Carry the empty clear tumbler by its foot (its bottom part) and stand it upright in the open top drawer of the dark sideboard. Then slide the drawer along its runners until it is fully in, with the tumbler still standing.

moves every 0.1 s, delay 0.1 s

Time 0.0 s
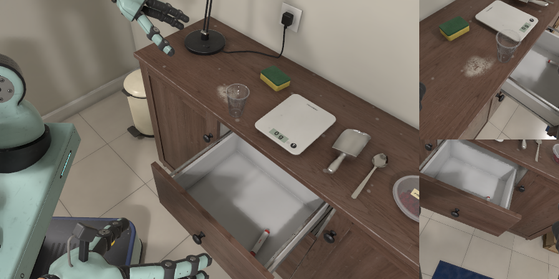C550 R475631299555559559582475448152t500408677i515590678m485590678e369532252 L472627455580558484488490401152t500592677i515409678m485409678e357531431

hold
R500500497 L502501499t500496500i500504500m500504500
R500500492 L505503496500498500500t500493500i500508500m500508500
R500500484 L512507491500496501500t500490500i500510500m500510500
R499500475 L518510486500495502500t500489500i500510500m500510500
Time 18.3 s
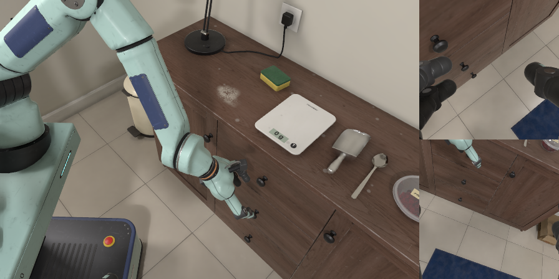C550 R475631274555559559582475448152t500408677i515590678m485590678e370533250 L522692359555583508515500401082t500553677i515448678m485448678e444563389

done
